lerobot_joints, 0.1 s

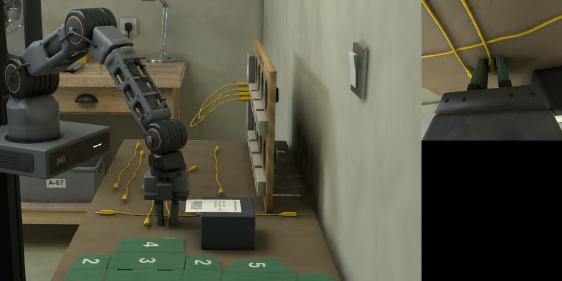R joints 20 56 79 0 44 49, 572 -186 13, 1 0 -100, 93 36 1, 20. Torso joints 504. Base. Camera 1282 -1488 568, -41 88 -25, 91 42 1
{"j1.pos": 20.0, "j2.pos": 56.0, "j3.pos": 79.1, "j4.pos": 0.3, "j5.pos": 44.3, "j6.pos": 48.6, "grip.pos": 22, "t1.pos": 503.6, "forward.pos": 0.0, "left.pos": 0.0, "turn_left.pos": 0.0}

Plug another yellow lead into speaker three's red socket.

{"j1.pos": 19.7, "j2.pos": 55.4, "j3.pos": 80.0, "j4.pos": 0.3, "j5.pos": 43.9, "j6.pos": 48.9, "grip.pos": 22, "t1.pos": 503.6, "forward.pos": 0.1, "left.pos": 0.0, "turn_left.pos": 0.0}
